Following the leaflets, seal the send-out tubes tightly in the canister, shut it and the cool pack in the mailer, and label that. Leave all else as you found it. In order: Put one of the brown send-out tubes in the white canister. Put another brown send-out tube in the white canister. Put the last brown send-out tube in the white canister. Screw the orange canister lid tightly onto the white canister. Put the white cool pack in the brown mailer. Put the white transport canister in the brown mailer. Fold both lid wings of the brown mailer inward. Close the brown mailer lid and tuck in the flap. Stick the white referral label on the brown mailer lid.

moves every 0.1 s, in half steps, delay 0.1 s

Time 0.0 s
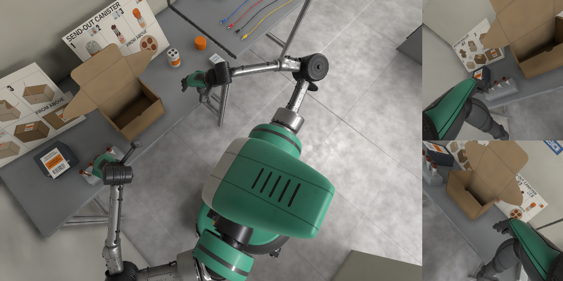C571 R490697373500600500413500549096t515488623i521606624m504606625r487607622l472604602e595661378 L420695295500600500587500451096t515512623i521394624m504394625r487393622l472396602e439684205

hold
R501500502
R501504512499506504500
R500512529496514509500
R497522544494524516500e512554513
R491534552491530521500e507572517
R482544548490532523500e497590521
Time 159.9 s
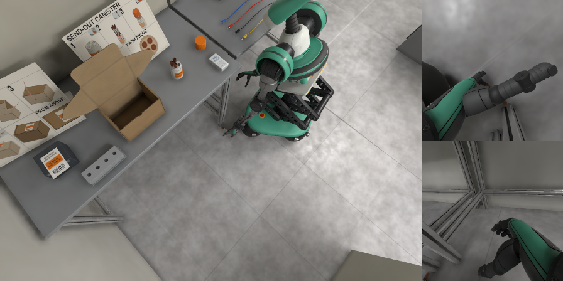C571 R578897523457575450430507571085t515497624i521596626m504597626r488597622l472597606e678806517 L547941436441560554460420544096t623493535i527356597m504370619r482356598l462376585e586810426

L490498503
L492500502
L492500502
L493500504
L492498502
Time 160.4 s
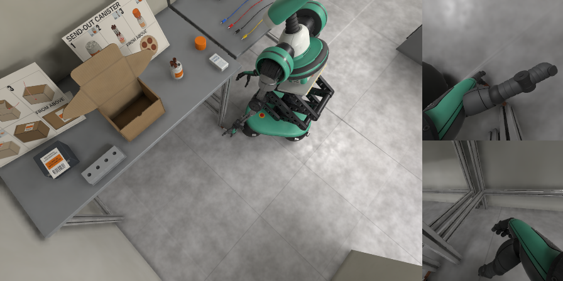C571 R578897523457575450430507571085t515497624i521596626m504597626r488597622l472597606e678806517 L545941436441560554460420545096t623493535i527356597m504369619r482356598l462376585e584810427

L492498502m499501501
Lm499502502
Lm499504503
L497498503m500506504
Lm501508504
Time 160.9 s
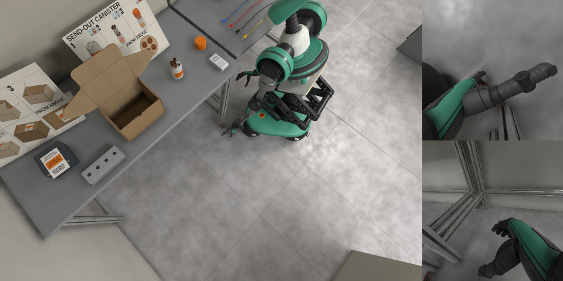C571 R578897523457575450430507571085t515497624i521596626m504597626r488597622l472597606e678806517 L544941436441560554459420545096t623493535i527356597m503368619r482356598l462376585e583810427

Lm502509504
L496496501m503508504
L494494502m503508503
L495490503
L495488505m499508503e511494464
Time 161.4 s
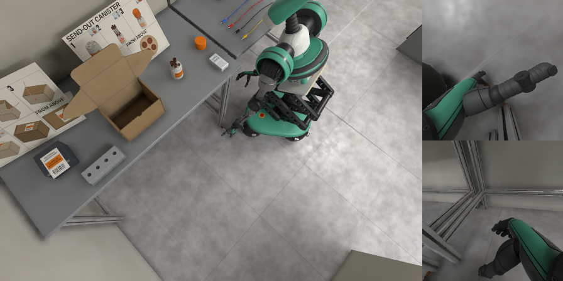C571 R578897523457575450430507571085t515497624i521596626m504597626r488597622l472597606e678806516 L544940436441561553459421545096t623493535i527356597m507370619r482356598l462376585e584810425

L498488507m497507504e508492461
L498486507m495507504e507492465
L501486510m494507504e517494473
L498484509m496508505e528496480
L498486507m500508505e532498489
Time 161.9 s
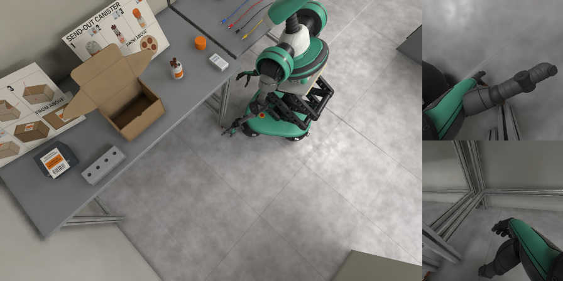C571 R578897523457575450430507571085t515497624i521596626m504597626r488597622l472597606e678806517 L544938437442561554459421545096t623493535i527356597m499370619r482356598l462376585e587809419

L495484503m505508505e531498492
L495484505m509509504e527498493
L493484504m510507503e525496493
L493484506m509505501e523498494
L493484506m503504501e521498494
